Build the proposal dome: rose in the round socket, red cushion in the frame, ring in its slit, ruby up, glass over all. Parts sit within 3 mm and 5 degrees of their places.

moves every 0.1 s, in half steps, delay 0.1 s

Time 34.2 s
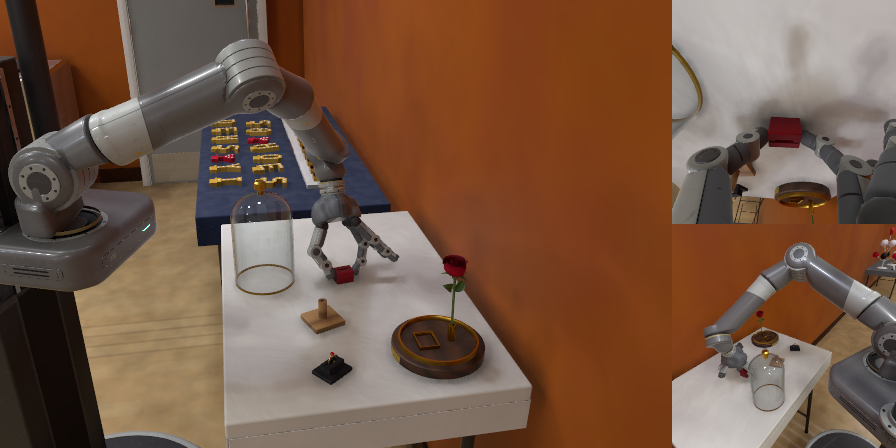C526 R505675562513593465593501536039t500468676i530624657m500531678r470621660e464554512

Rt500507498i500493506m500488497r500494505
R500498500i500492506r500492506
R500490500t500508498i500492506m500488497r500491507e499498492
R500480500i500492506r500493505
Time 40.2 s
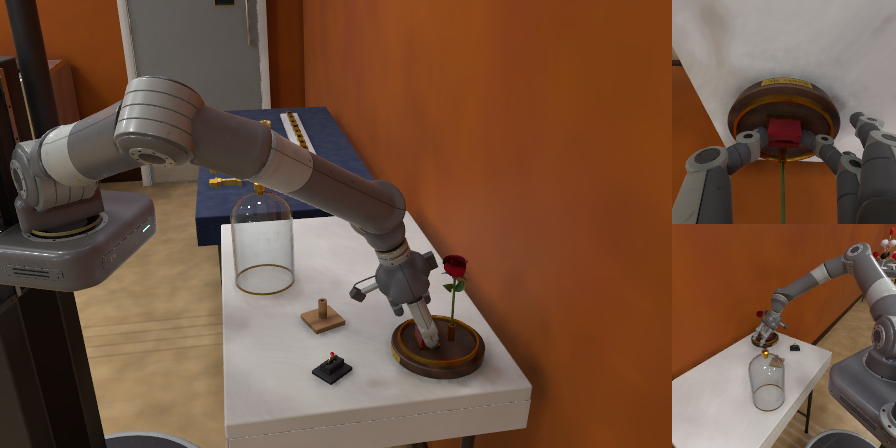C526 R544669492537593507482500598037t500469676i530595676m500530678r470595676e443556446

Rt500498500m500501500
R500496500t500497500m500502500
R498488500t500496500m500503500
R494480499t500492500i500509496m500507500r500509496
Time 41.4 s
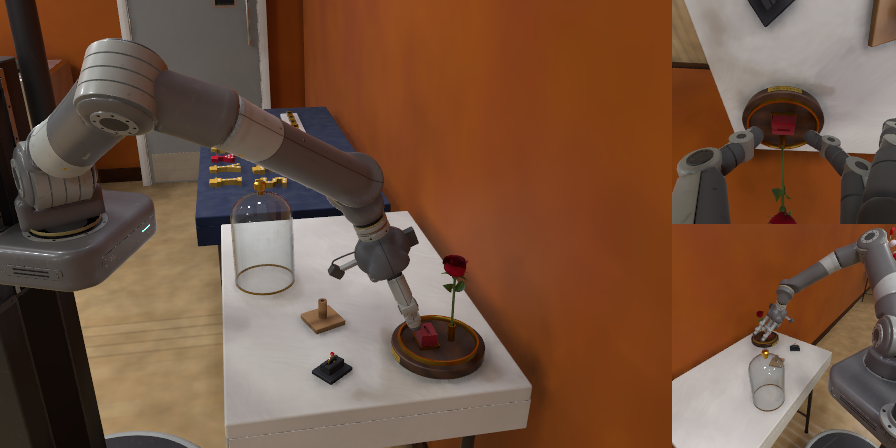C526 R534656491537593507482500598055t500460676i530624658m500538678r470625657e433544444

hold
hold
Rr500501499
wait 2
Rt500497501m500503501r500502498
Rt500484504m500515503
Rt500466505m500534504
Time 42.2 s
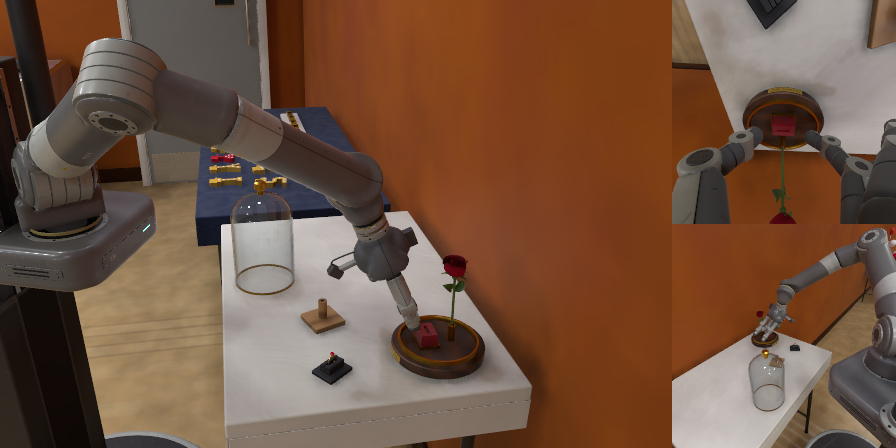C526 R534656491537593507482500598064t500456677i530625657m500543680r470623659e433544444

Rt500455500m500542500
Rm500536496
hold
Rt500487496
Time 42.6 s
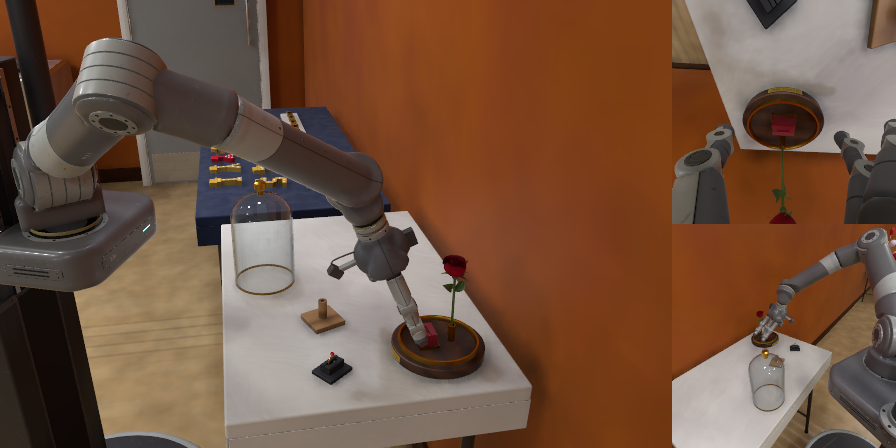C526 R534656491537593507482500598150t500414678i530625657m500587679r470623659e433544444

hold
Rt500496498
R496490499500504500500t500507500m500492500r500502498e493496497
R487476496500512500500t500512500m500488500
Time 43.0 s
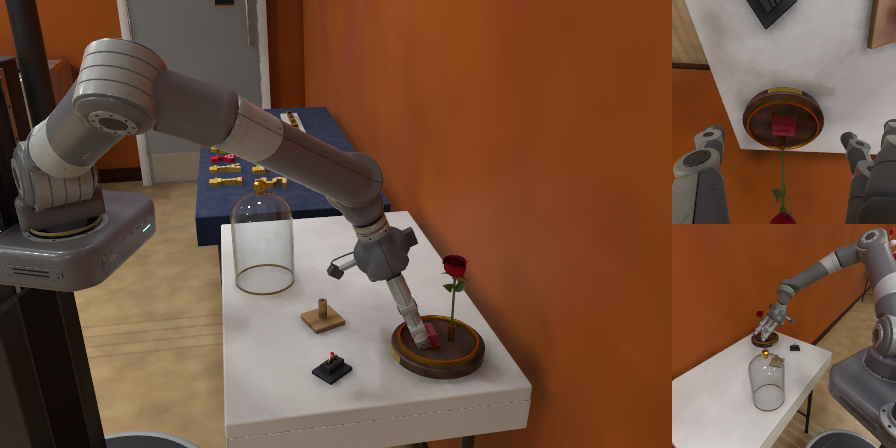C526 R534656491537593507483500598152t500408676i530625657m500589678r470623659e433544444

R476472490500518498500t500511500m500489500
R463480486501524496500t500509499m500490499
R454492481501528496500t500507499m500489499
R454500481499530496500t500507499m500489499
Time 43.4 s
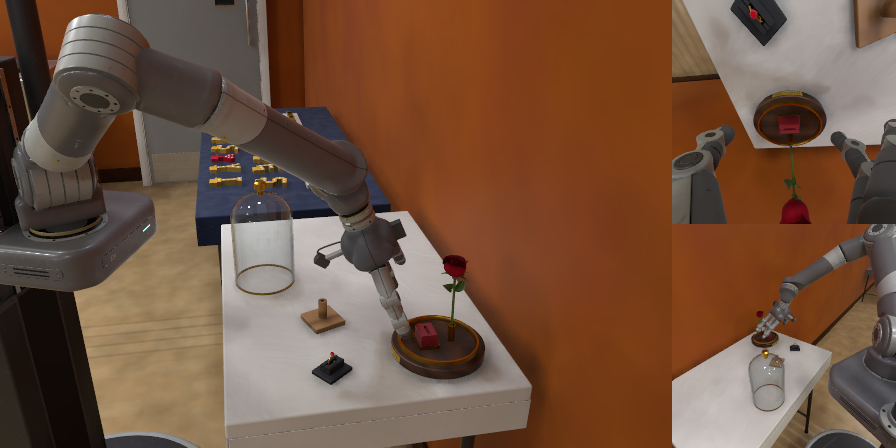C526 R527651488540592501498499600129t500422676i530625657m500574678r470622659e428537445

R459506483499532496500t500507499m500488500e481468519
R461508486499532494500t500507500m500487501e487474518
R461510484497532494500t500508500m500487501
R461512486497532496500t500508500m500488500
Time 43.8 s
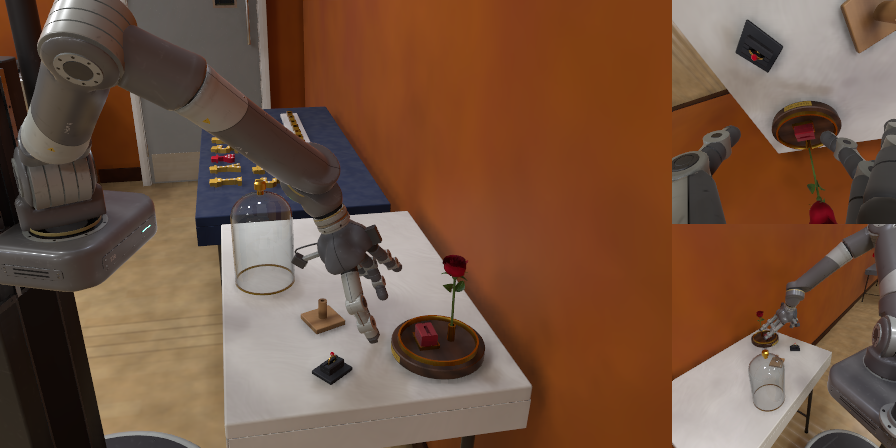C526 R518653484542590491522500597106t500429676i530625657m500559678r470622659e423530449

R463516488499532496500t500509500m500489498
R463518486499532496500t500509500m500488492
R463518486497530496500t500510500m500488487
R463520488497528496500t500510500m500488485
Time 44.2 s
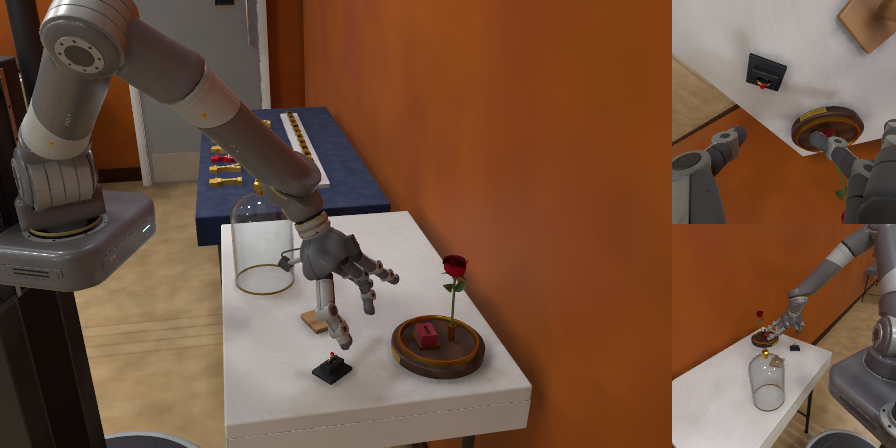C526 R510656480542588479545499589080t500439676i530625657m500543673r470622659e423526453

R468522489498526498500t500510500m500489490
R470522489498524498500t500509498m500490495
R474524492498520498500t500512490m500491498
R479524493498514498500t500512486e517516495
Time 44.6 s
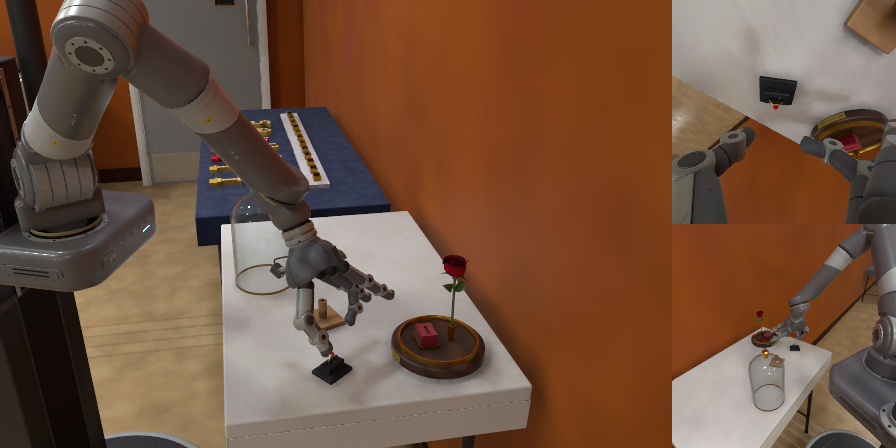C526 R502662478539587470563499578052t500453673i530625657m500527661r470622659e426528455

R485520494498510500500t500512484m500495499e515518493
R491518497498508500500t500511490m500497500
R498512500t500508495
R500504500500502500500t500506499
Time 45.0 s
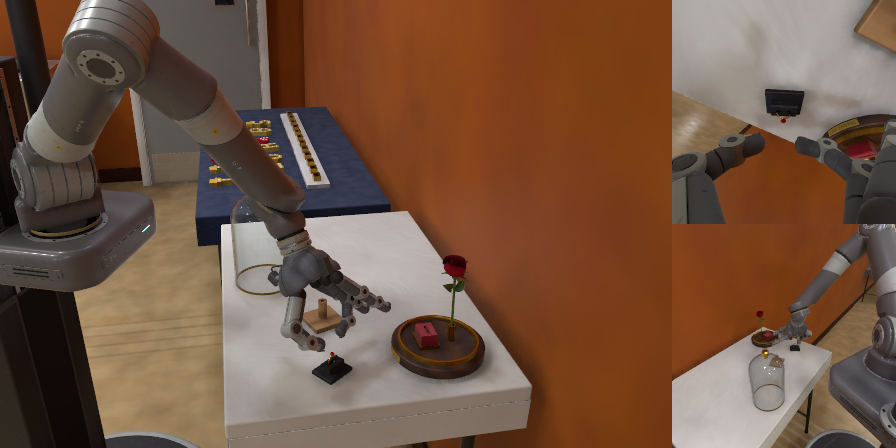C526 R500665477537587466567500574032t500467658i530625657m500523660r470622659e429531454

Rt500505500
Rt500506501
Rt500504500i500499501m500498499r500502498
Rt500504499i500495504m500495498r500499500
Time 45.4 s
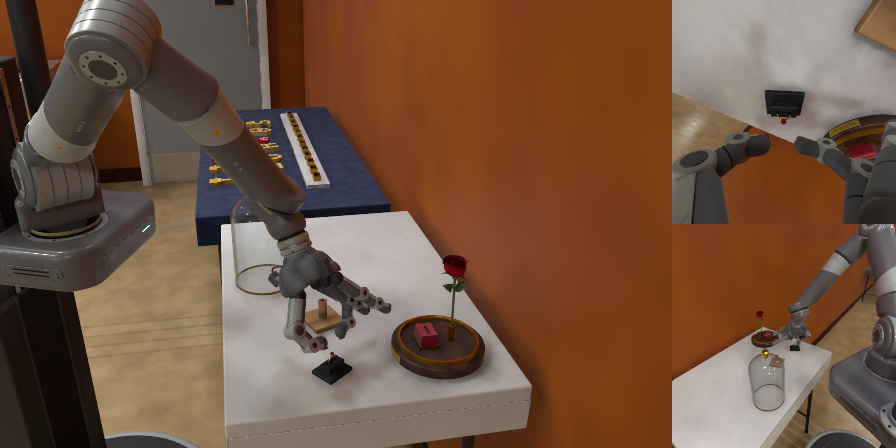C526 R500665477537587466568500574026t500473658i530625657m500522660r470622659e429531454

Rt500500499i500499500m500499500r500503498
Rt500502499i500499501m500498499r500502498
Rt500501501i500503497m500503501r500505496
R500504500r500505496
R500512500
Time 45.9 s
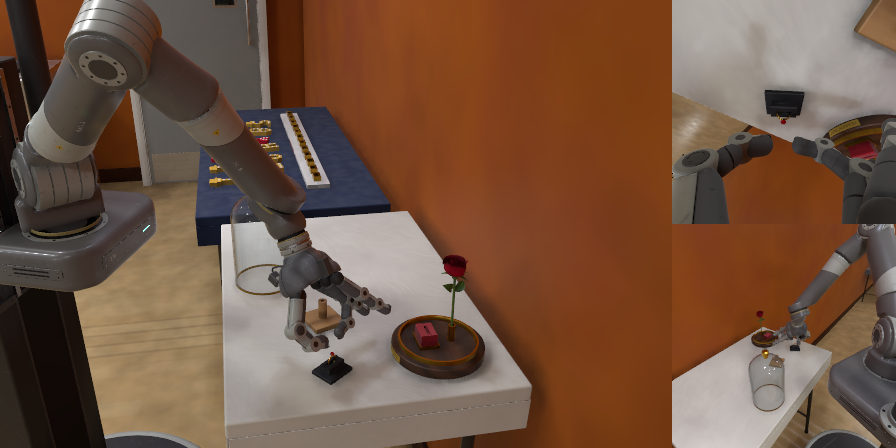C526 R500665477537587466568500574022t500475657i530623658m500521659r470621660e430531454

R500520500r500503497
R500524500500498500500r500501499
R498526500
R498526500
